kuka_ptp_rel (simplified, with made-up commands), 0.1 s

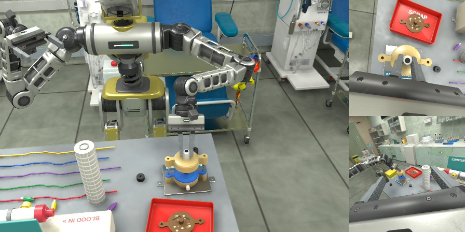R joints 35 41 35 140 -80 90 9, 327 -223 399, 65 75 -13, 75 -66 1, 110. L joints 77 50 -72 104 -119 81 50, 544 218 139, 49 -2 -87, -4 -100 0, 20. Torso joints 436. Camera 1296 166 867, -79 2 -61, 3 100 -2

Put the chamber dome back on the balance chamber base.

L: PTP_REL {A1 -0.21, A2 0.08, A3 -0.07, A4 0.10, A5 -0.17, A6 -0.18, A7 0.08}
L: GRIP(0.0)
